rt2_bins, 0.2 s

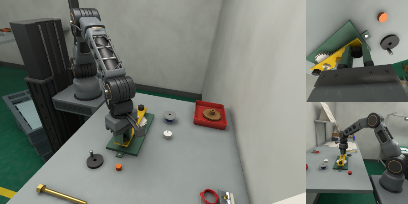R 430 -348 61, 0 1 -100, -42 -91 0, 27. Base. Camera 621 -750 482, -19 83 -53, 97 25 5

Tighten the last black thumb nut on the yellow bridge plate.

0 128 128 128 128 128 120 255 128 128 128
